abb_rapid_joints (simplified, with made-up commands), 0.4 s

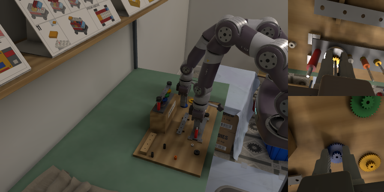R joints -4 47 31 74 0 28 4, 496 -158 37, 0 0 -100, 1 -100 0, 24. L joints -24 41 22 107 -1 10 25, 373 50 54, 0 0 -100, 1 -100 0, 13. Torso joints 751. Base. Camera 253 937 789, 34 -77 -54, -91 -40 -1
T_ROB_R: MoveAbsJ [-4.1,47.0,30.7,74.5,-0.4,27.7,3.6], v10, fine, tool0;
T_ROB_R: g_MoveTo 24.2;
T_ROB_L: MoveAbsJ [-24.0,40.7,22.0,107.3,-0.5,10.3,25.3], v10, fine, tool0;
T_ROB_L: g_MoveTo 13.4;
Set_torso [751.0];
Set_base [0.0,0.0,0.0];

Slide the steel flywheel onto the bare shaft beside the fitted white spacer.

T_ROB_R: MoveAbsJ [-4.0,47.2,30.7,74.4,-0.4,27.5,3.5], v10, fine, tool0;
T_ROB_R: g_MoveTo 0.2;
T_ROB_L: MoveAbsJ [-23.9,40.9,22.1,107.2,-0.5,10.0,25.2], v10, fine, tool0;
T_ROB_L: g_MoveTo 28.4;
